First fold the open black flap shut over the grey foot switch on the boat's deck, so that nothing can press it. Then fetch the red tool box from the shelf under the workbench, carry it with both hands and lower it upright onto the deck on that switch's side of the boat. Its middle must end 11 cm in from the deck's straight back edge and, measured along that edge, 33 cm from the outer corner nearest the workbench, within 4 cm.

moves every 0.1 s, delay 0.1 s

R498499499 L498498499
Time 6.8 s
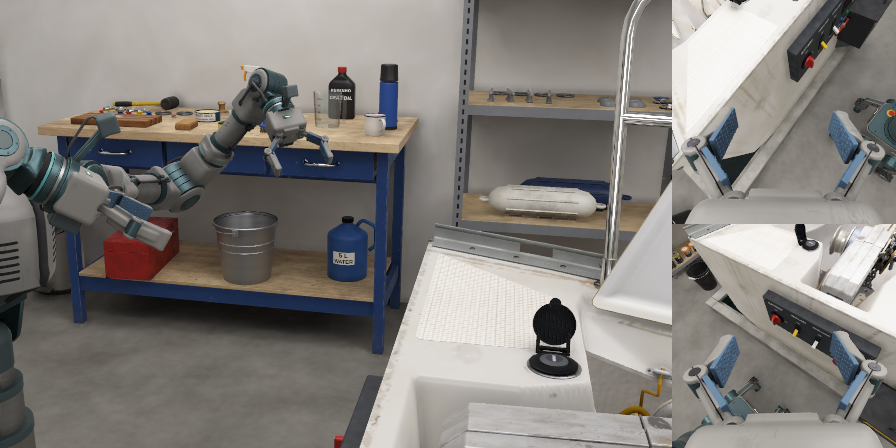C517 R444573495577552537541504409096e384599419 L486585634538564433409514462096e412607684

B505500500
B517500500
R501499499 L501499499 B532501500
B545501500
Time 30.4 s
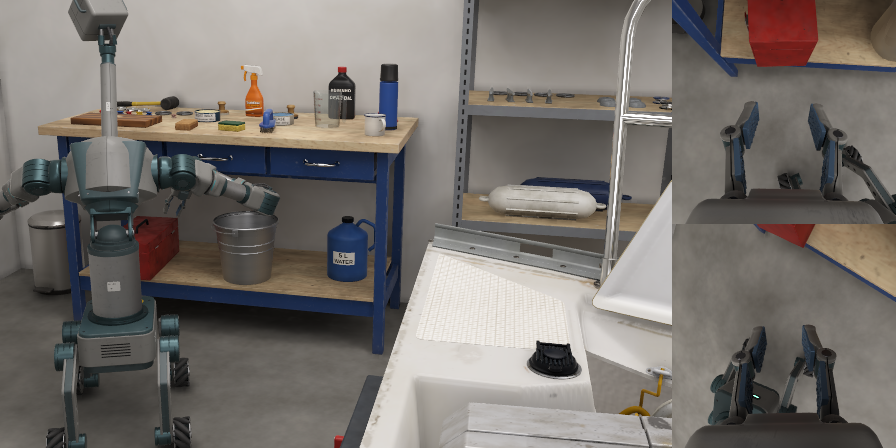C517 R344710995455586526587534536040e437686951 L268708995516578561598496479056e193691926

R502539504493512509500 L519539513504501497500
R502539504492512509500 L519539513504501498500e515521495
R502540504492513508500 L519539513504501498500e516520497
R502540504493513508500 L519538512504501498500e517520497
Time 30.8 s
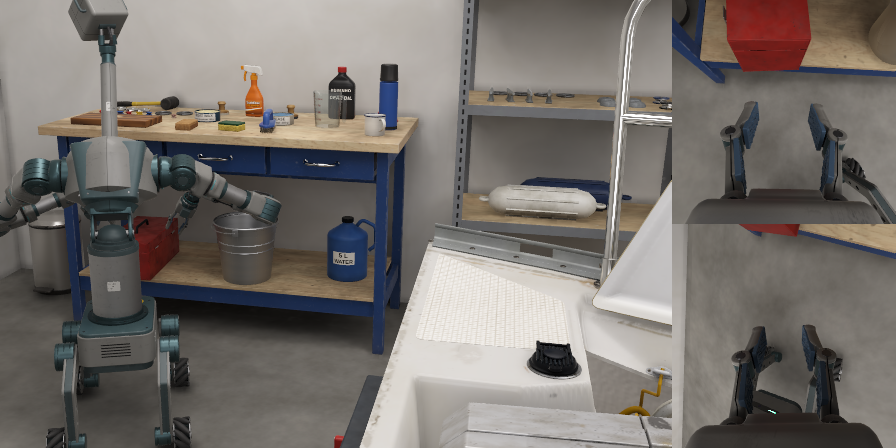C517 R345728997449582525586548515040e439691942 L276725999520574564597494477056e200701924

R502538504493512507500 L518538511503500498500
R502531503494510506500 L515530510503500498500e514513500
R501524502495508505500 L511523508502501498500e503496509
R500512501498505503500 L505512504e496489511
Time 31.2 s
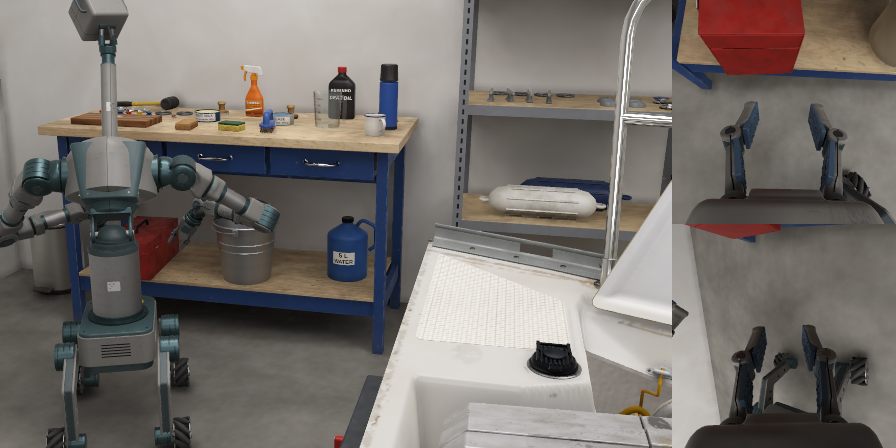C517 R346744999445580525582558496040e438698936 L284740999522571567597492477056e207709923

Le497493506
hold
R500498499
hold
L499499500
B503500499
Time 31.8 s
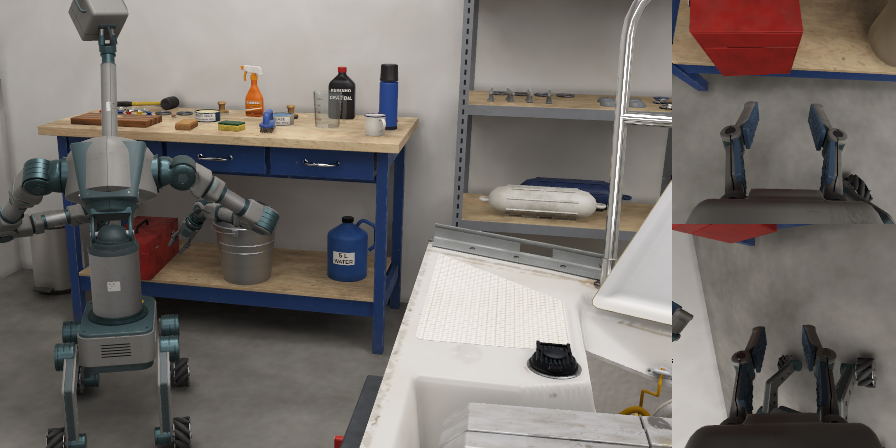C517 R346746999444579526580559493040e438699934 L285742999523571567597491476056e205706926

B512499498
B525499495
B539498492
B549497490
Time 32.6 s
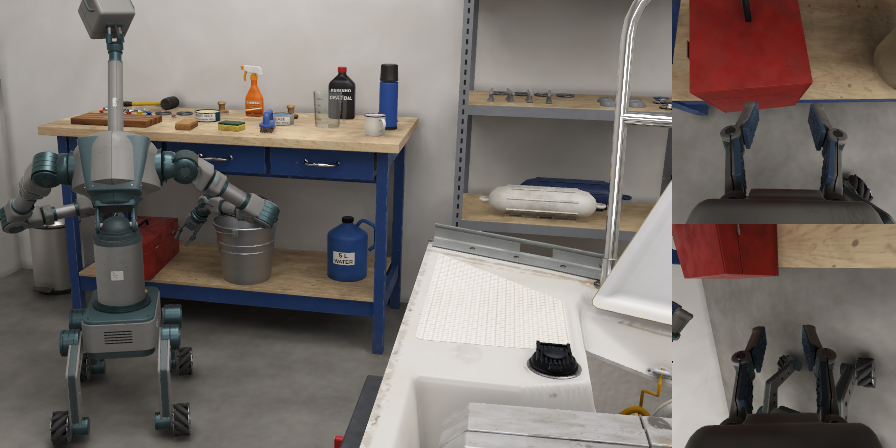C517 R348746999446579529580559490040e437699958 L286742999526571566596491472056e204706959

B557497488
B550497490
B539498492
B528499495
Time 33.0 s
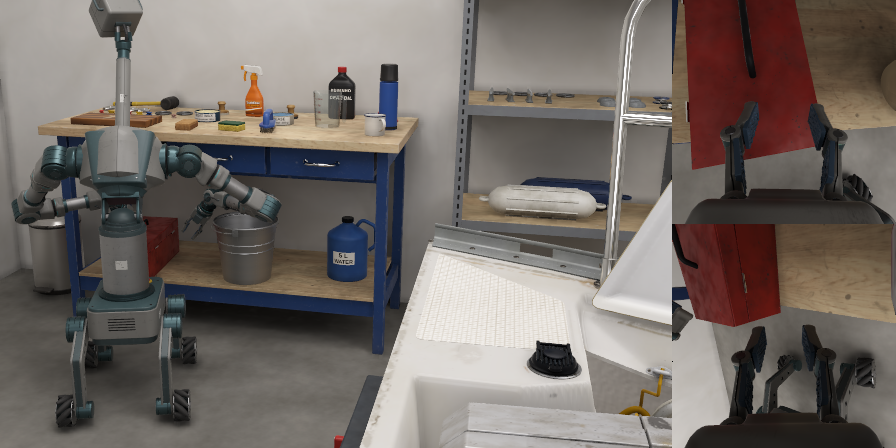C517 R350746999447579530580559487040e437699978 L289743999528571565595491469056e204706987

R500498499500500500500 B514500497
hold
hold
hold
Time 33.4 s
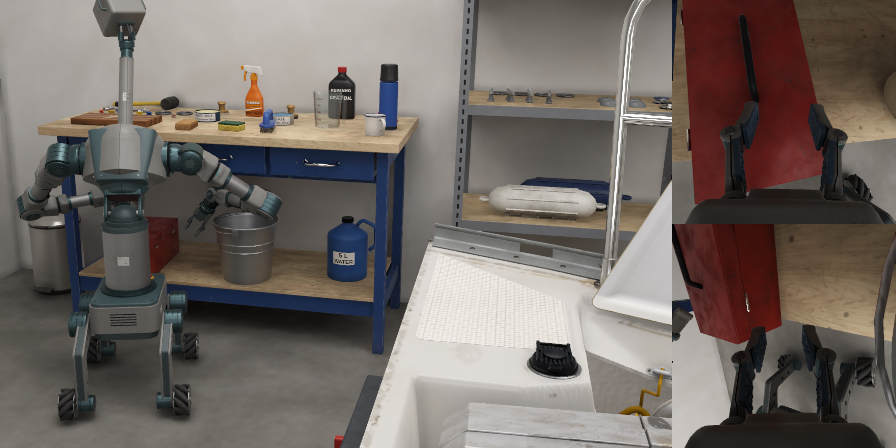C517 R351746999447579530579559486040e437699985 L290743999529571564594491468056e204706996

hold
hold
hold
L496501508498497500500
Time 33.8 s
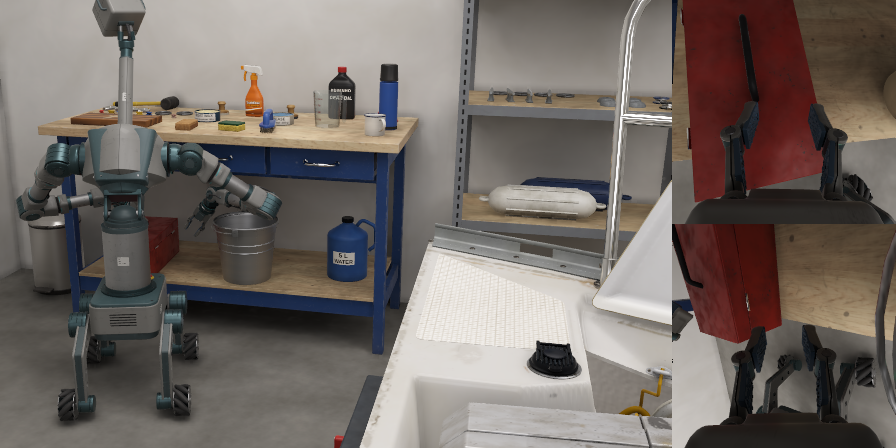C517 R351746999447579531579559486040e437699984 L290743999529571565594491468056e204706996

L492504518496493501500
L489505527494489501500
L488507531493488501500
L491512530495491501500
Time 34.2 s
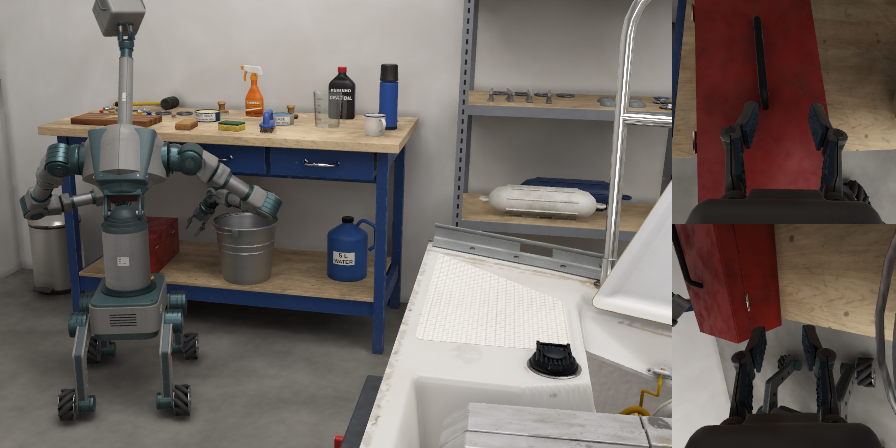C517 R351746999447579531580559486040e437699984 L288745999522575563597491477056e208706999

L496516525497494501500
L500517519
L502515514e512501508
L501509507
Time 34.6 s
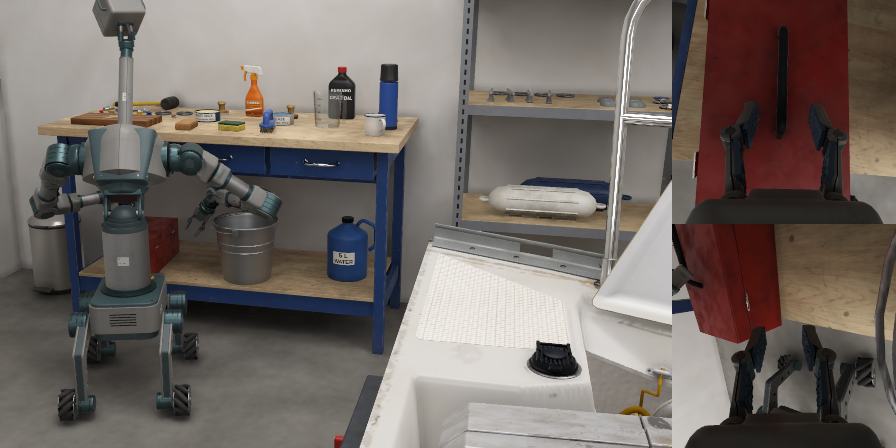C517 R351746999447579531580559486040e437699984 L285752999515579560599491487056e215707999

hold
hold
hold
hold
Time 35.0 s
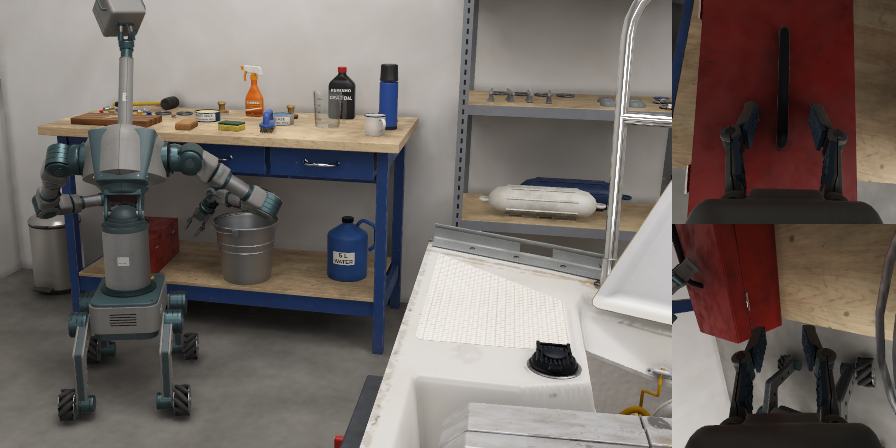C517 R351746999447579531579559486040e437699984 L286754999515578560599491487056e216707999

hold
hold
L499498500
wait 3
L500499499500500500460
L500499499500500500460
L500498499500500500460
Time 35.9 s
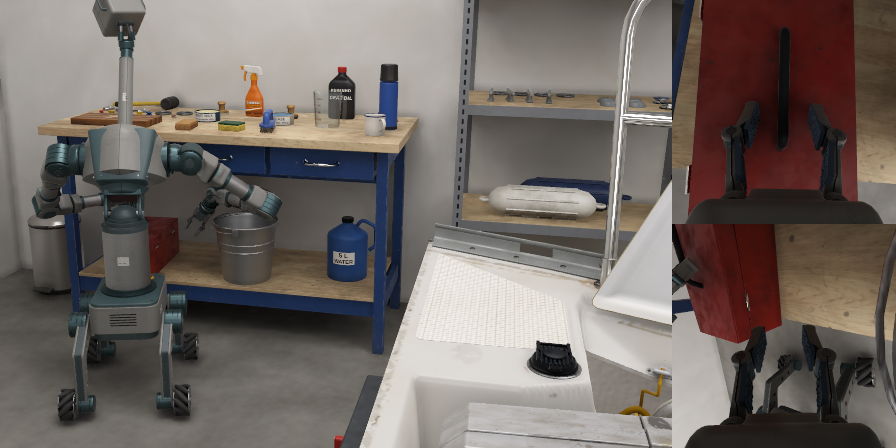C517 R351746999447579531579559486040e437699984 L286755999515579560599491487049e216707999

L499498500500500500460
L499498500500500500477
hold
hold
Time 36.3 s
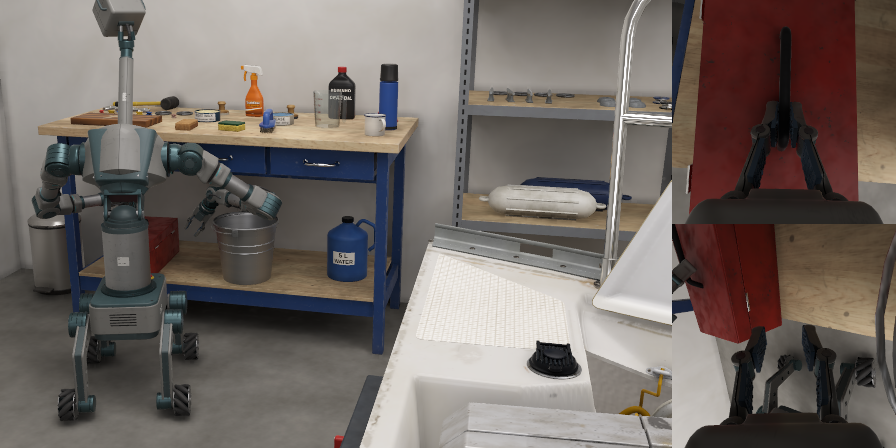C517 R351746999447579531579559486040e437699984 L286755999515579560599491487011e216707999

hold
R491499509498498500500 L506497491
R481499520497496501500 L513495481
R472498529495495502500 L520495471
R467498534494493502500 L525495465e504506495
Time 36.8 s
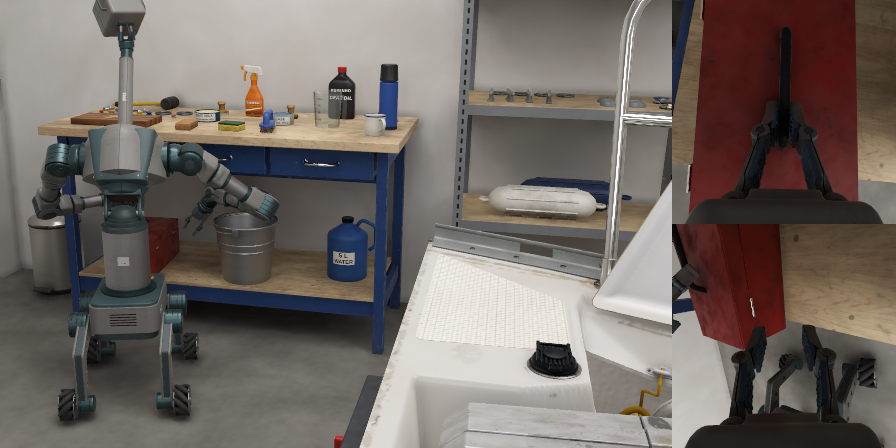C517 R347746999445579527579559487040e432703989 L287754999513579560599492489011e217708999

R465498537494492502500 L526495466e499491508
R465498536494493502500 L524496467e496476521
R470498530495494501500 L520496470e497472525
R477497523497496501500 L516496473e500476522
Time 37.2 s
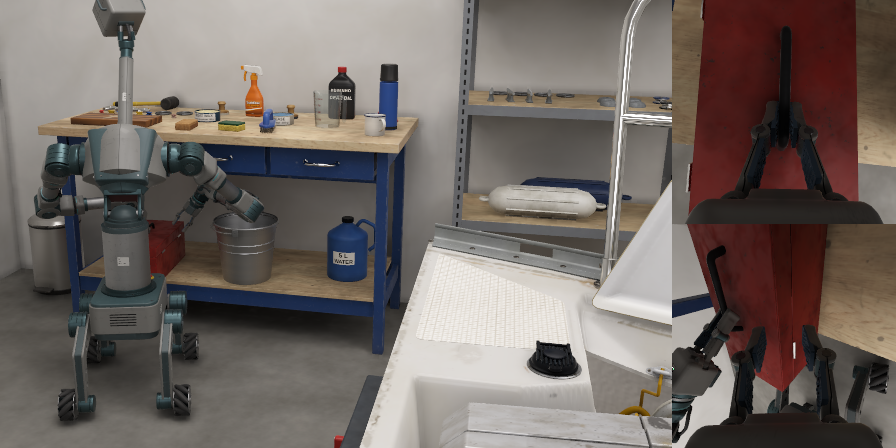C517 R333747999440579513578561489040e415708999 L297754999513578561599492489011e217705999

R488498512498498501500 L509496484e501485513
L505496492e501494505
R500498499
hold
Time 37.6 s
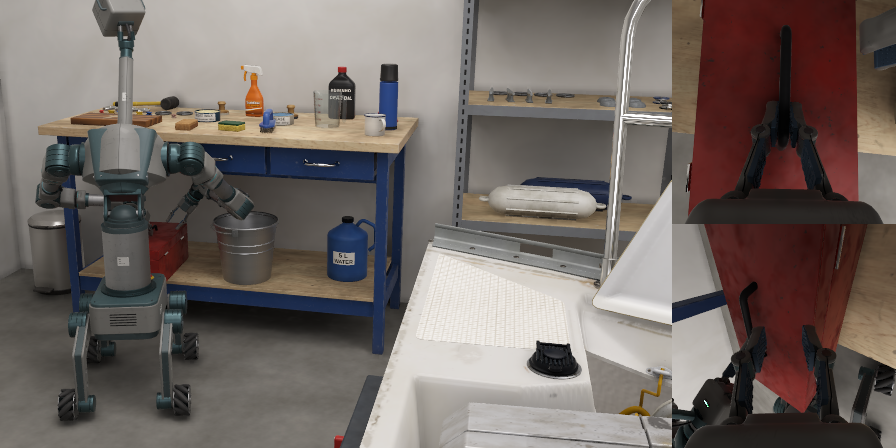C517 R326746999439579507578562490040e406708999 L301754999514579560599492488011e217698999

hold
hold
R490497501500501498500
R478496503500501497500
R466495504500501496500
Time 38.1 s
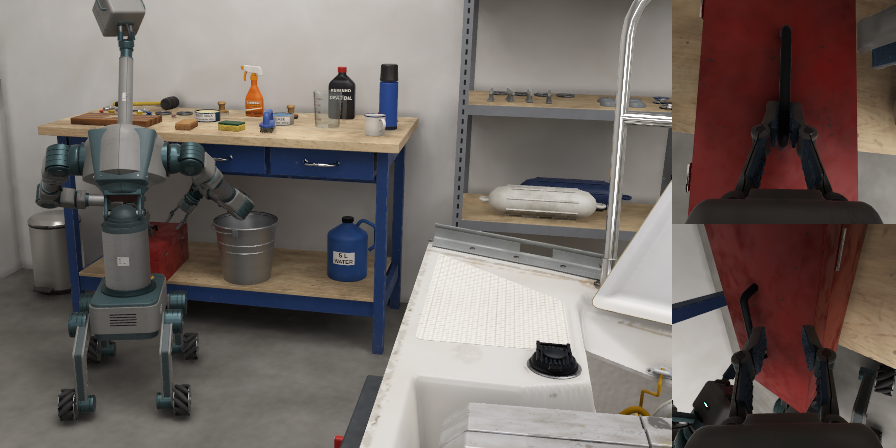C517 R325746999439579507579561490040e405708999 L301754999514579560599492488011e217698999

R461496504500502494500
R465501503500502492500
R475506502500501491500
R484509501499500491500
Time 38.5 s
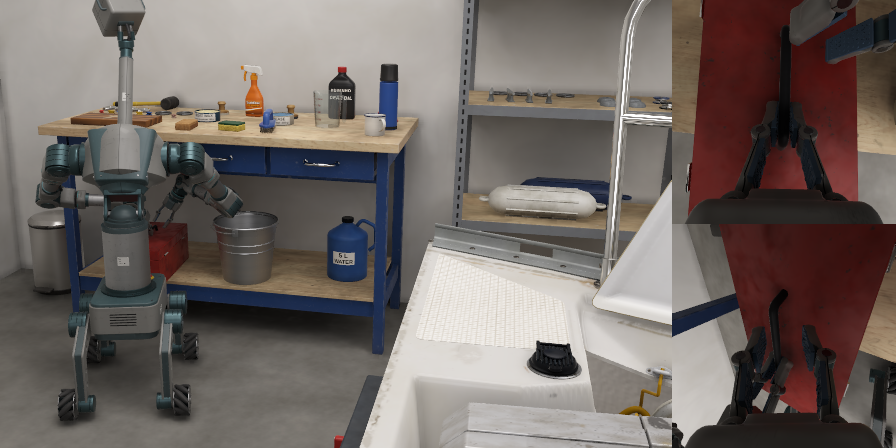C517 R310746999447584508583554488040e393708999 L301754999514579560599492488011e217698999

R489509501499500491500
R492509500499500492500
R494508500500500493500
R496504499500500496500
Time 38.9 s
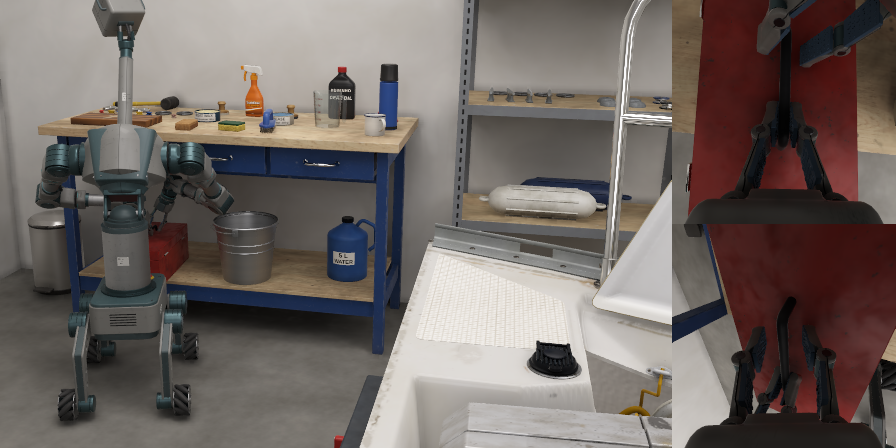C517 R304751999458591506590542487040e384706999 L301754999514579560599491488011e217698999

hold
R500498499
hold
R501498499500500500460
hold
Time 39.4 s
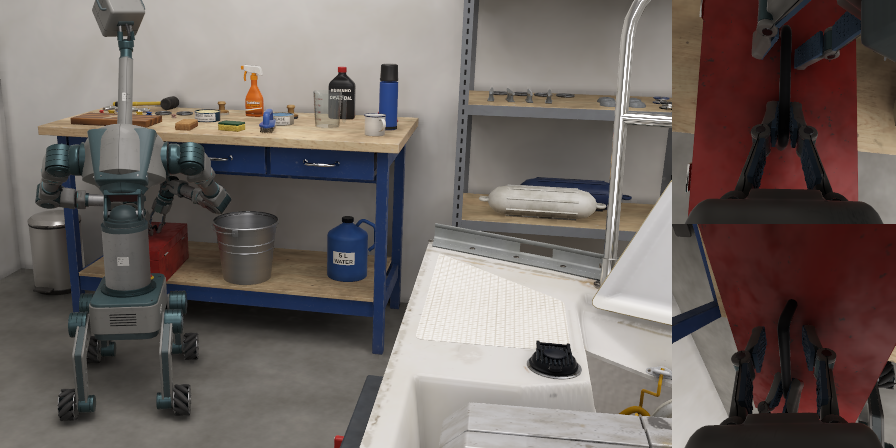C517 R303753999461592506591539487040e382706999 L301754999514579560599491488011e217698999

hold
hold
hold
hold
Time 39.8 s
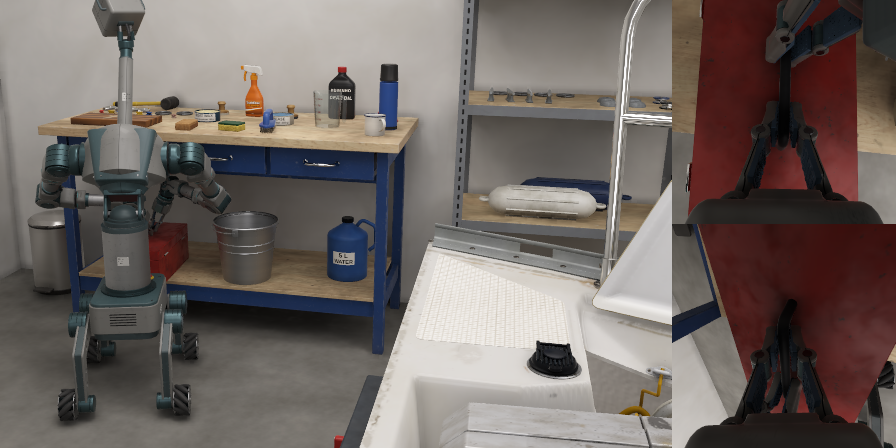C517 R303753999461592506591539487011e382706999 L301754999514579560599491488011e217698999

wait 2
R500489499 L501489498
R500481499 L501483498
R499480501 L501482499
hold
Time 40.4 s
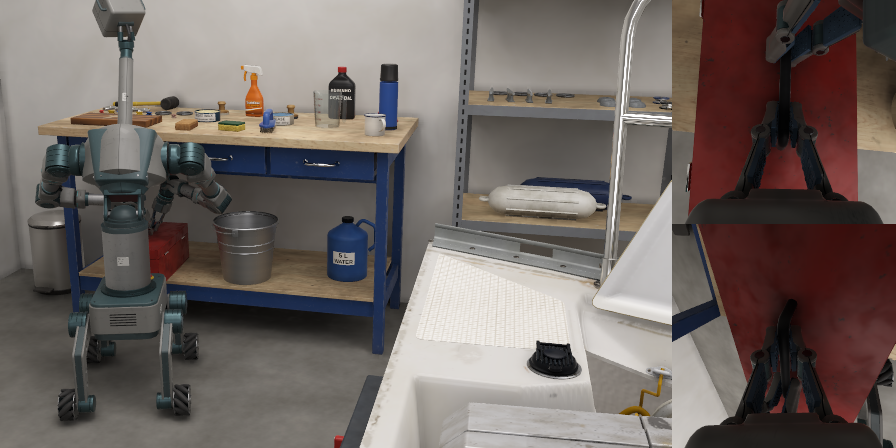C517 R304751999462592505591538486011e382705999 L301752999515579559599491487011e216698999

hold
R500491499 L501496498501500500500
hold
hold
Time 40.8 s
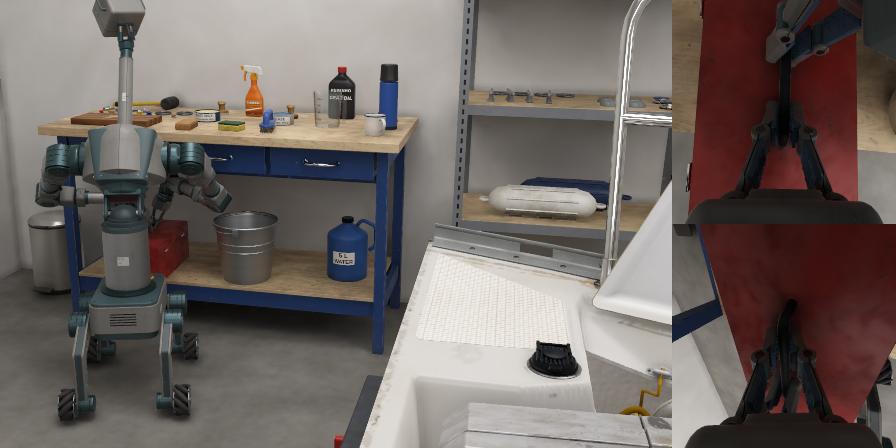C517 R304749999462592506591538487011e383705999 L301751999515579560599491488011e216697999

hold
B495501500
B487501500
B478502500
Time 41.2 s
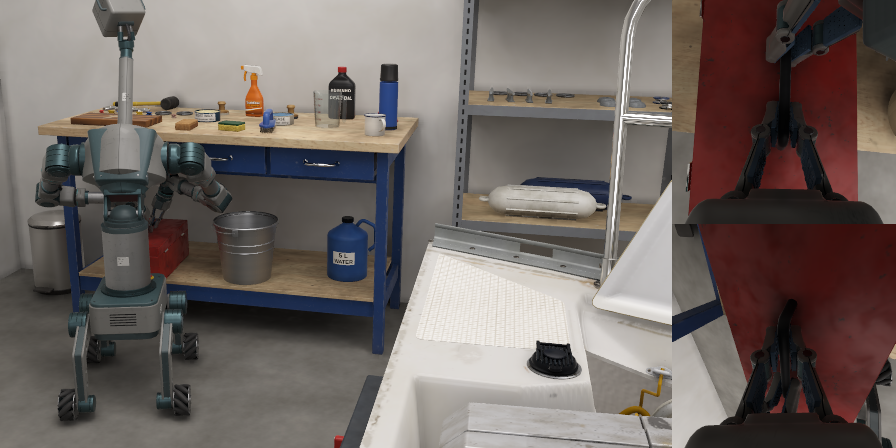C517 R303749999462592506591538487011e383705999 L301750999514579560599491488011e216697999

R500491498 B469503500
R500492499 B461505500
B454506500
B447506500
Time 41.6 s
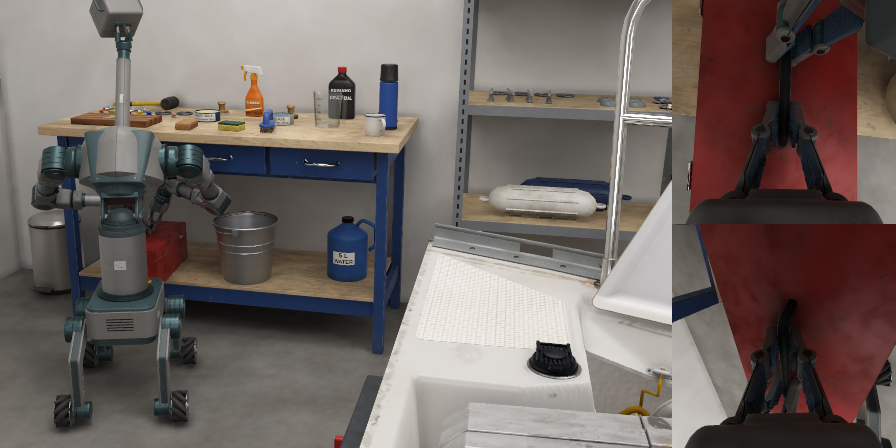C517 R303749999462592506591539488011e383705999 L301750999514579560599491488011e216697999

B441506500
B436507499
B434508499
R500492499 B432508500
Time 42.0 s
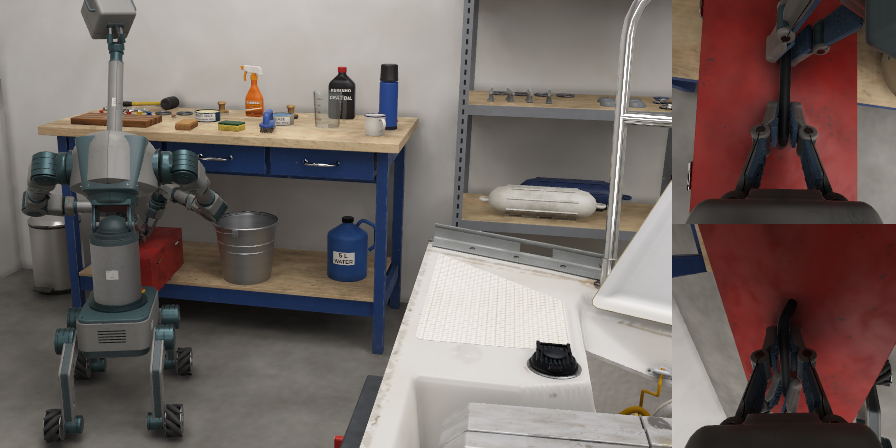C517 R303749999462592506591539488011e383705991 L301750999514579560599491488011e216697976

B430507500
B430507500
B432507500
B435508500
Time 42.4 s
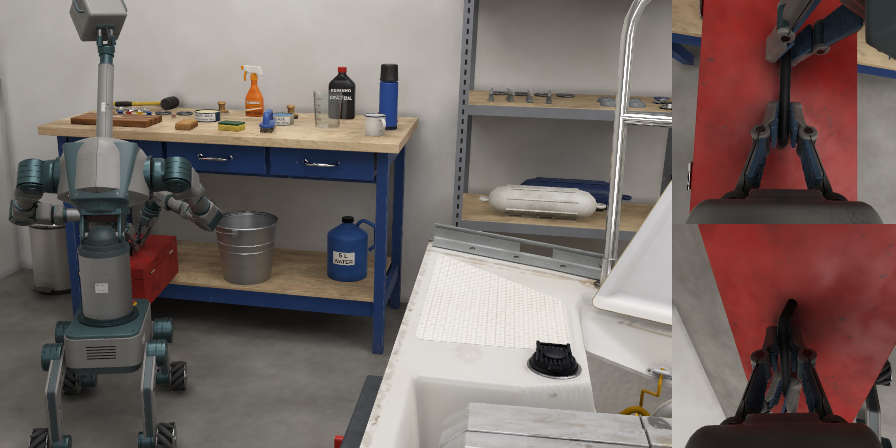C517 R303748999462592506591539488011e383705961 L301750999515579560599491488011e216697946

B439507500
B443507500
B449506500
B457505499
